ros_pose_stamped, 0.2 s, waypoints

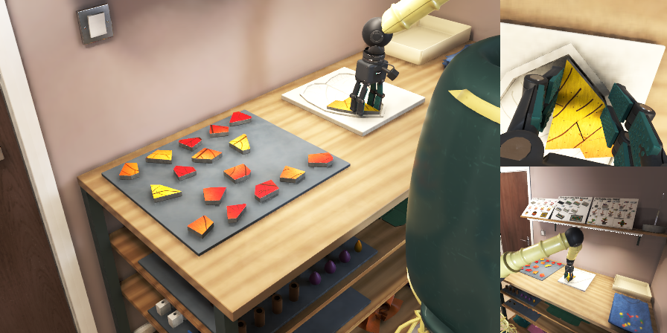R 634 -436 47, 3 7 -100, 21 97 7, 57. Base. Camera -217 861 855, 60 -57 -56, -70 -71 -3
pose: {position: {x: 0.6344, y: -0.4361, z: 0.0470}, orientation: {x: 0.108, y: 0.994, z: 0.034, w: 0.009}}
gripper: {position: 0.0572}
base: {forward: 0.0000, left: 0.0000, turn_left: 0.000}

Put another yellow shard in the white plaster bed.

pose: {position: {x: 0.6341, y: -0.4358, z: 0.0465}, orientation: {x: 0.108, y: 0.994, z: 0.035, w: 0.009}}
gripper: {position: 0.0722}
base: {forward: -0.0001, left: 0.0000, turn_left: 0.000}
